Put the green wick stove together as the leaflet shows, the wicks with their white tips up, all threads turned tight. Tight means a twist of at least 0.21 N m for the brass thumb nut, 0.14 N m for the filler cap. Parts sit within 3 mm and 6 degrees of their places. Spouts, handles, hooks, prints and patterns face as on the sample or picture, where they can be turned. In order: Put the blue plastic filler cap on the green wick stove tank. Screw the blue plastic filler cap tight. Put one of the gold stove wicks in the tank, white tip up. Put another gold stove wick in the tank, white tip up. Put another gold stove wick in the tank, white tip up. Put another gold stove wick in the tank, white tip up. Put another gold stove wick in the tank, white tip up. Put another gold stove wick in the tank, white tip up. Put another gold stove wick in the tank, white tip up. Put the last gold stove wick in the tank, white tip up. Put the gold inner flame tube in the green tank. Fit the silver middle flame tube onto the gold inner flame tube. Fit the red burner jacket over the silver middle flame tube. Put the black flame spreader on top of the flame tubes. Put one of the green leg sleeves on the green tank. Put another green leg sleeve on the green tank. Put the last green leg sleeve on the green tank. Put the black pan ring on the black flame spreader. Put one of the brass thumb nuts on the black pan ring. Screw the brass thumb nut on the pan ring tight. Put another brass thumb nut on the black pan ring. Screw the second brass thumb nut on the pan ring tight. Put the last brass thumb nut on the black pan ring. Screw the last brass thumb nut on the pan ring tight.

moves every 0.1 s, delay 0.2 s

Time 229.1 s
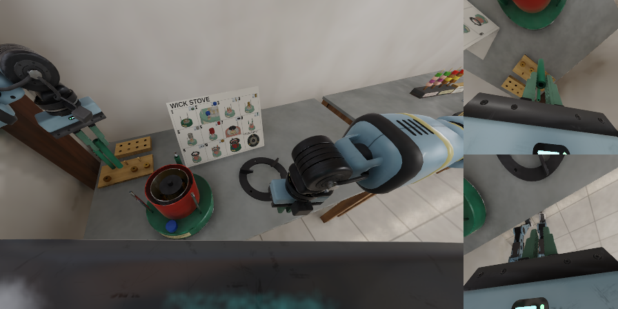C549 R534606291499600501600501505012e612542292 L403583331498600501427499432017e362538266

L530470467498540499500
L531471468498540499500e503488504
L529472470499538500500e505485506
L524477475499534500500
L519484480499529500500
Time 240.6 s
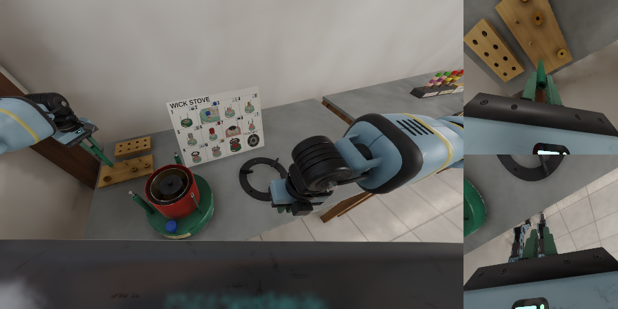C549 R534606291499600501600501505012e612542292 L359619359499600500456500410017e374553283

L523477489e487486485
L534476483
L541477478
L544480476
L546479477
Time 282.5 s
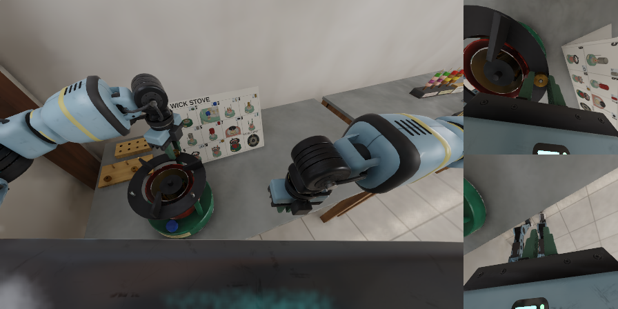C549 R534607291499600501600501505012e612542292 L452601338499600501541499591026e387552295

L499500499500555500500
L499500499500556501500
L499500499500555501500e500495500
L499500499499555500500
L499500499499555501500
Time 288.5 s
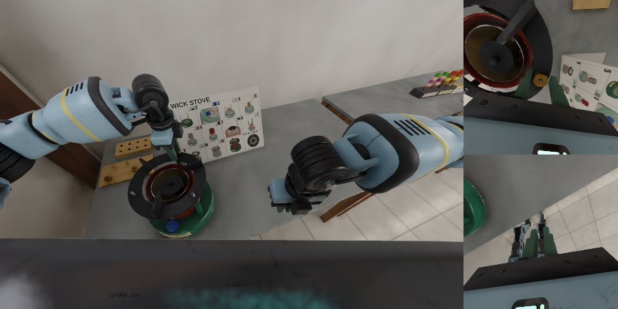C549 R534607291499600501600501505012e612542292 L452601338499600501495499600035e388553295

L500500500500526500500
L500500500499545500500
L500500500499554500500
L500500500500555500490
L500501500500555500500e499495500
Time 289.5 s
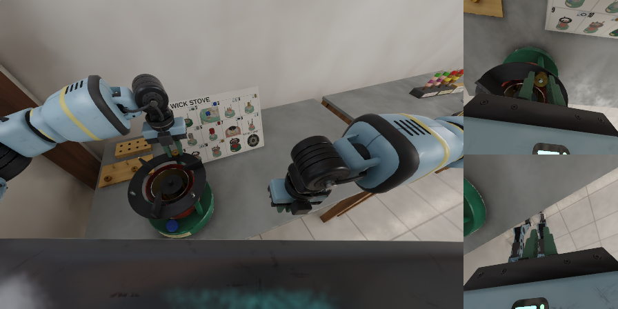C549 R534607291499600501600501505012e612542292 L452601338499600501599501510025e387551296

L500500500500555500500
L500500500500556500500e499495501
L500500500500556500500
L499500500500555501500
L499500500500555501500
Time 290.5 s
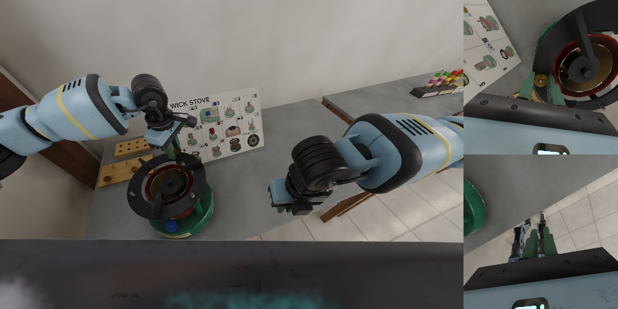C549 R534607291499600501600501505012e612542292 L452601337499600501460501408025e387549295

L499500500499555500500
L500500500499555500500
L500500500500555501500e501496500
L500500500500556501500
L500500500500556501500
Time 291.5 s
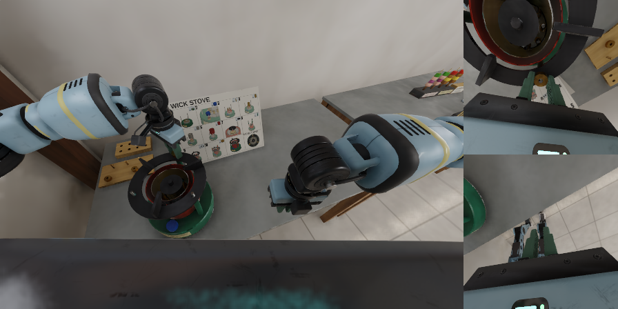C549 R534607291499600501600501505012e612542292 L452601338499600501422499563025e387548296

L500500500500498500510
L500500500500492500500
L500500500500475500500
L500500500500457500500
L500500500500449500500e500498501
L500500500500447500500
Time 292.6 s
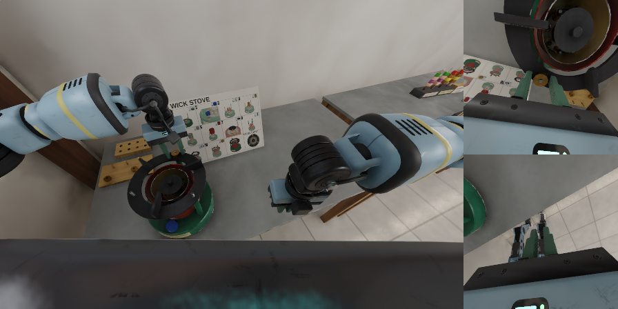C549 R534607291499600501600501505012e612542292 L452601337499600501412499453035e387548295

L500500500501447500500e500499500
L500500500500447500500
L500500501500447500500
L500500500500447500500
L500500500501447500500
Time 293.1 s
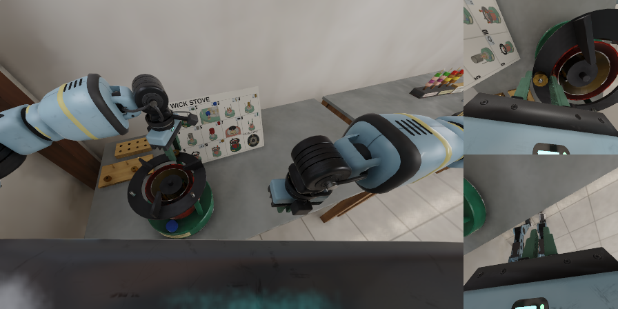C549 R534607291499600501600501505012e612542292 L452601338499600501492501400035e387549296

L500500500501447500500
L500500500500447500500
L500500500500447500500e500499500
L500500500500447500500
L500500500501447500500
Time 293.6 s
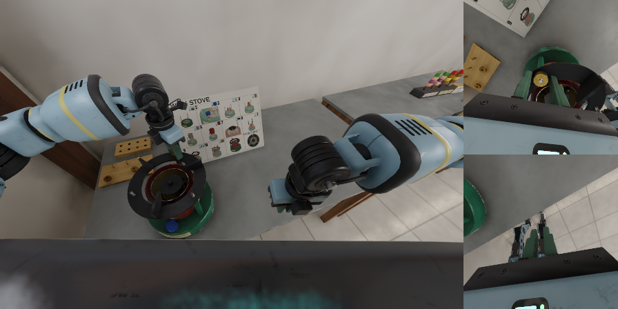C549 R534607291499600501600501505012e612542292 L452601338499600501580502440035e388551296

L500501500501447500500
L500500500500447500500
L500500500500447499500
L500500500500447500500
L500500500500450500500e500499500
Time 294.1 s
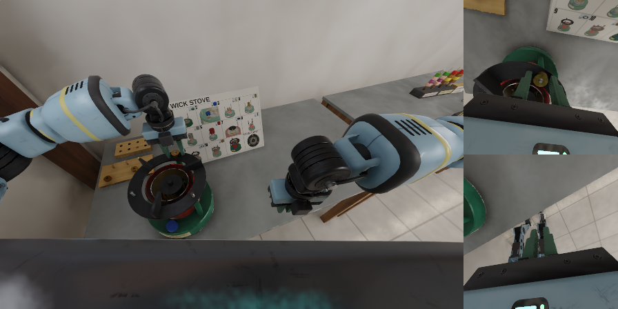C549 R534607291499600501600501505012e612542292 L452601338499600501594501535035e388552295

L500500500500470500500
L500500500500490500500
L500501500500498500500
L500500500
hold
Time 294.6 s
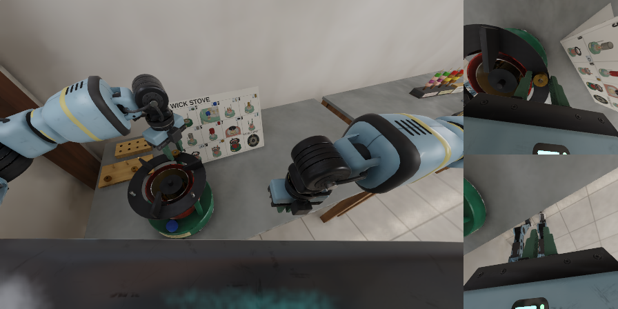C549 R534607291499600501600501505012e612542292 L452601338499600501552500586035e388552295

L500500500500501500484
L500500500500503500500
L500499500500507500500
L500499500500524500500
L500499500500542500500
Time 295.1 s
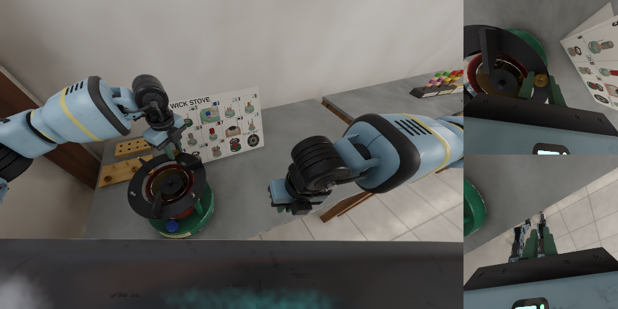C549 R534607291499600501600501505012e612542292 L452601338499600501554500584026e388552295

L500500500500550500500
L500500500500551500490
L500500500500551500500
L500500500500551500500
L500500500500551500500e500495500
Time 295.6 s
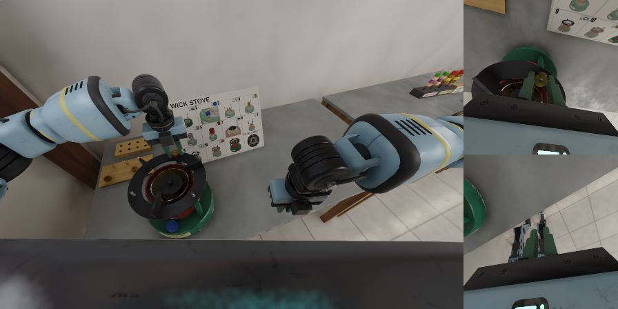C549 R534607291499600501600501505012e612542292 L452601338499600501598501519026e387552295

L500500500500551501500
L500500500500551501500
L500500500500551500500
L500500500500551500500
L500500500500552501500
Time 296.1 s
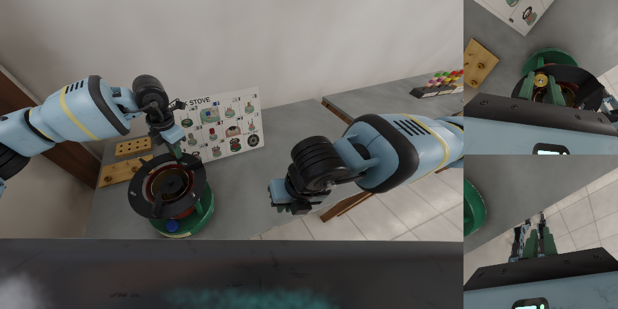C549 R534607291499600501600501505012e612542292 L452602338499600501572501430025e387551296

L500500500500551501500
L500500500500551500500e499495501
L500500500500551500500
L500500500500551500500
L500500500500552500500
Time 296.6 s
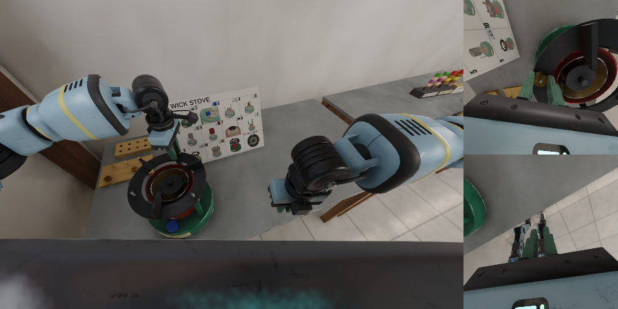C549 R534607291499600501600501505012e612542292 L452601337499600501483501401025e387549295

L500500500500552501500
L500500500500551501500
L500500500499547501500
L500500500499530500500
L500500500500512500500
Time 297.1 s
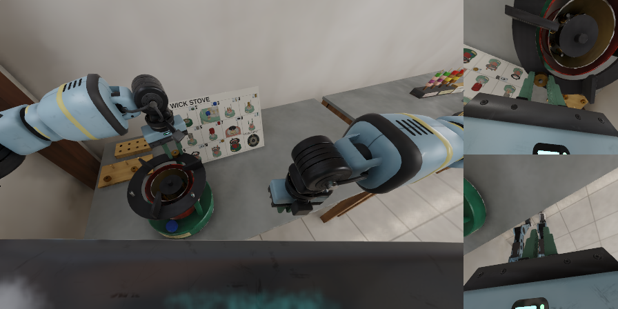C549 R534607291499600501600501505012e612542292 L452601337499600501410500457026e387549295

hold
hold
L500500500500501500510
L500500500500501500509
hold
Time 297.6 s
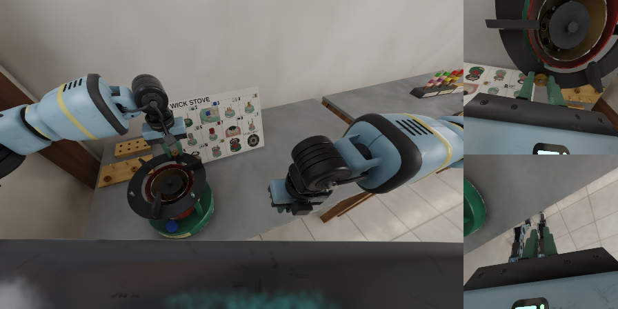C549 R534607291499600501600501505012e612542292 L452601337499600501404499474026e387549295

hold
L500496500e500494500
L500490500
L500484500
L499481500
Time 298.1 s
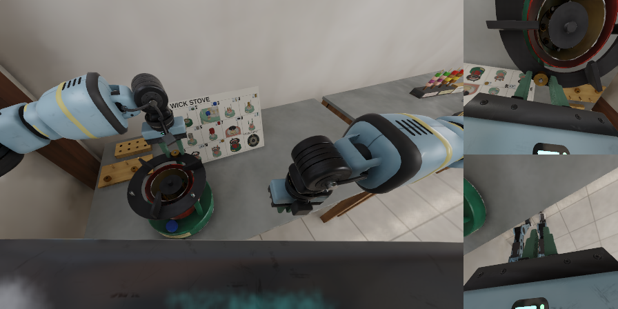C549 R534607291499600501600501505012e612542292 L452600338499600501403499474035e387548295

L497483502500498500503
L494491506500496500500
L490501511500489500500
L486508515499477500500
L481515518499469500500
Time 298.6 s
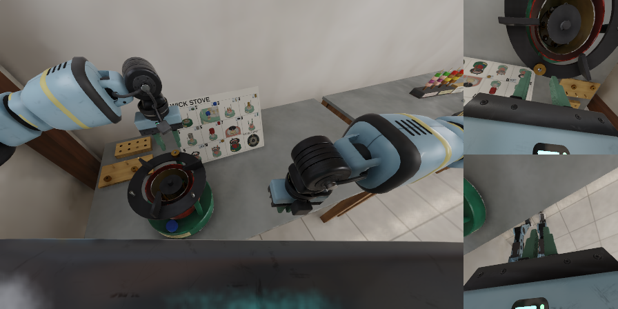C549 R534607291499600501600501505012e612542292 L450593339499600501405499470038e387544295

L475521521500465500500
L474523520501469500500
L477520515501476500500
L481517511500478500500
L482515509500475500500
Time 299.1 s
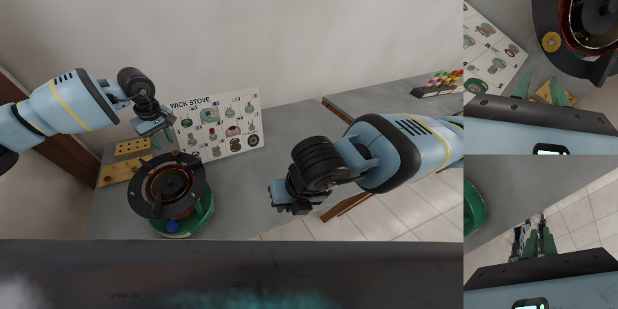C549 R534607291499600501600501505012e612542292 L438602349499600500435500424038e385548294

L480517509500469500500
L474521509500463500500
L470524510501459500500
L467526509501458500500e494507494
L466527508500458500500
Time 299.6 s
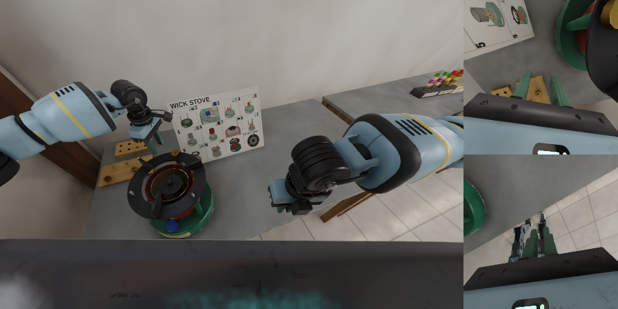C549 R534607291499600501600501505012e612542292 L426613355499600500489500401038e383553292

L465527506500457500500
L464528503500458500500
L464526501501459500500
L463526499501458500500
L463527497500459500500
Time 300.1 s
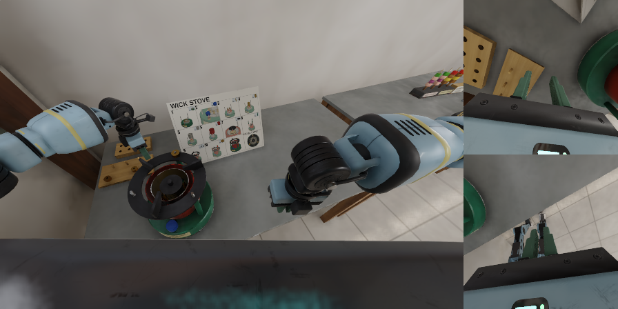C549 R534607291499600501600501505012e612542292 L407628358500600500564500423038e380558288

L467524496500464500500
L472520495500470501500
L479514495500478501500
L487509496501486500500
L493504498501492500500
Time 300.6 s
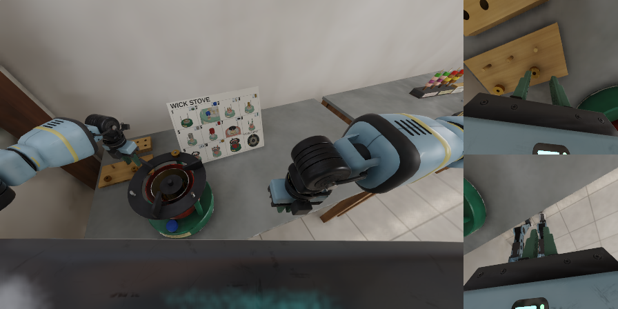C549 R534607291499600501600501505012e612542292 L389641356499600500598501479038e377564283

hold
hold
hold
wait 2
L500505500
L500510500
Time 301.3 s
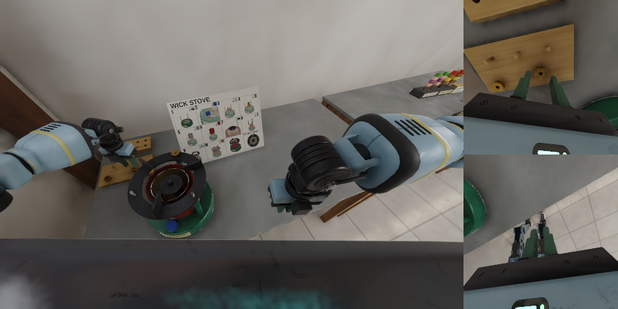C549 R534607291499600501600501505012e612542292 L387642356499600501599501490038e376565282

L500514500
L500514500
L500512500
L500509500
L500505500
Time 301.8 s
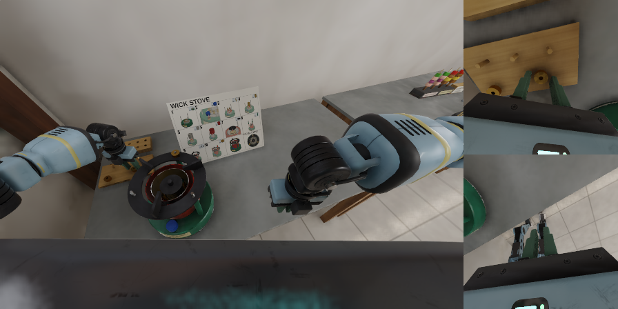C549 R534607291499600501600501505012e612542292 L386648356499600501599501489038e377567283

hold
hold
L500500500499500500480
hold
hold
hold
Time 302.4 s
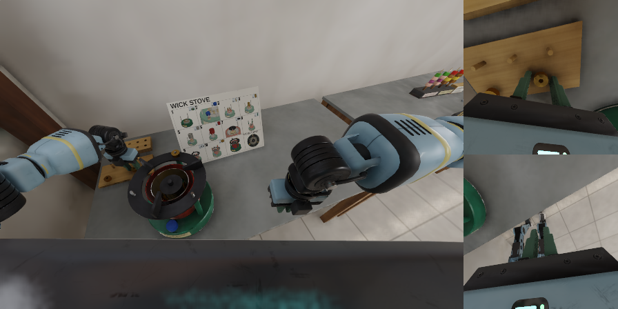C549 R534607291499600501600501505012e612542292 L386650356499600500599501489038e379568283

hold
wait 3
L500493500
L500486500
L500478500
L501473498
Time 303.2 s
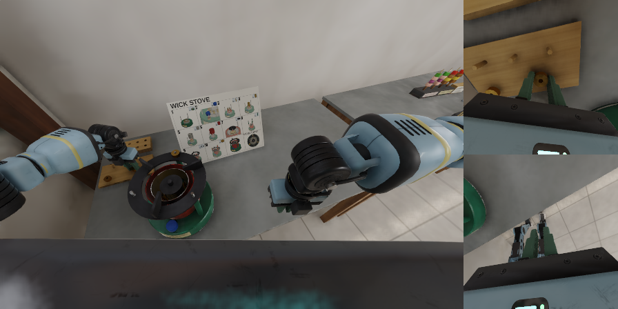C549 R534607291499600501600501505012e612542292 L387648356499600500599501489027e378568283

L507468492
L513467484500497500500
L519466477500485500500
L523465471499473500500
L524466469499469500500e484484482
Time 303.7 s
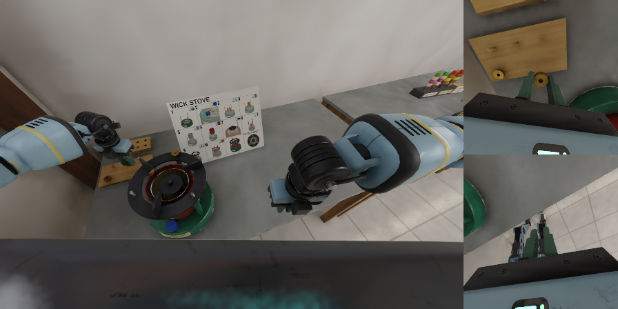C549 R534607291499600501600501505012e612542292 L390632351499600501600501494027e372561279

L525468469499470499500e487485483
L526469468499472499500e489488485
L527469468500473500500
L527471467499474500500
L526468468499475499500
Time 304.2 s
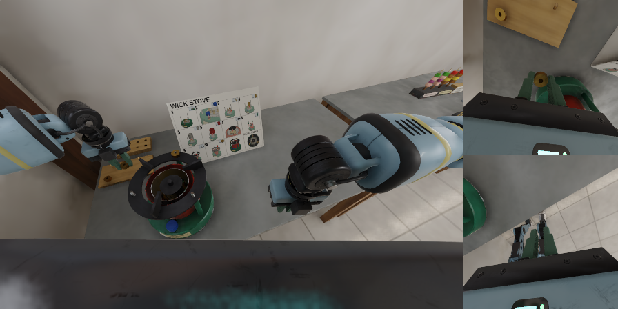C549 R534607291499600501600501505012e612542292 L404614334499600501588501547027e364553269

L526470467499475499500
L527469467499474500500
L526470468499474500500
L526470469499475500500
L523475472499476500500
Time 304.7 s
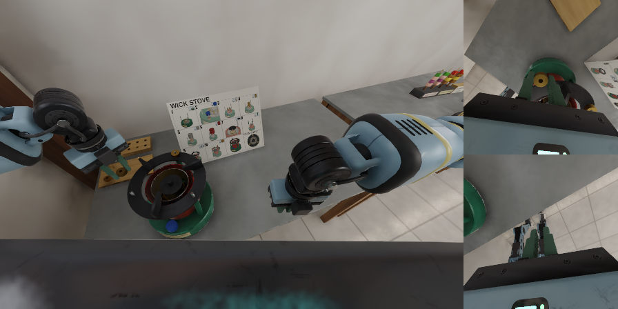C549 R534607291499600501600501505012e612542292 L418597316499600501557500582027e361548264

L519480476499478500500
L515488482500484499500
L512496487500491499500
L507503493
L503506498
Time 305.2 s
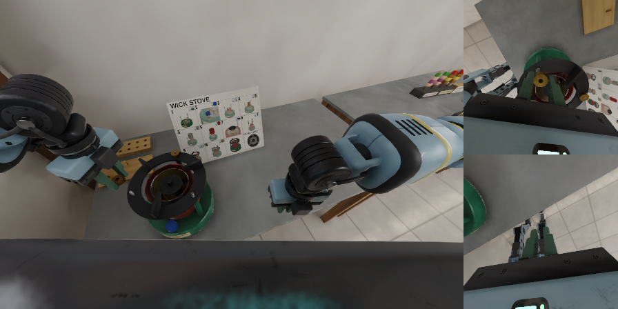C549 R534607291499600501600501505012e612542292 L428587303499600501522499597027e361545266

L501505499
hold
hold
hold
hold
L499502501
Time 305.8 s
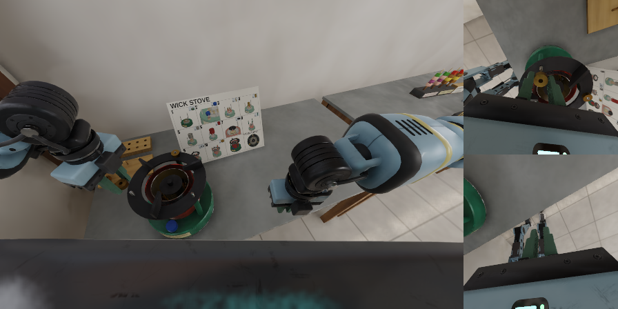C549 R534607291499600501600501505012e612542292 L429588301499600501521499598027e362546267

L500504500
L500505500
L500505500e500498499
L500506500
L501505500
L500506500
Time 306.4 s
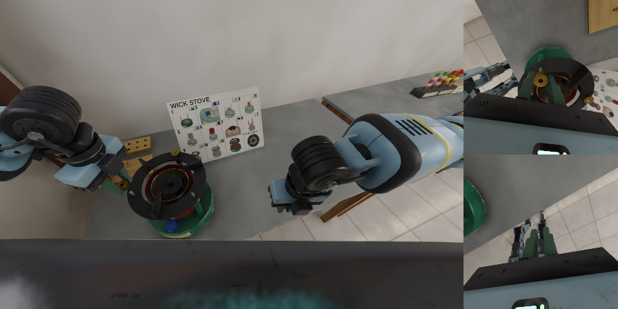C549 R534607291499600501600501505012e612542292 L429591301499600501521500598027e361546266

L500505500
L500506500
L501506500
L500505500
L500505500
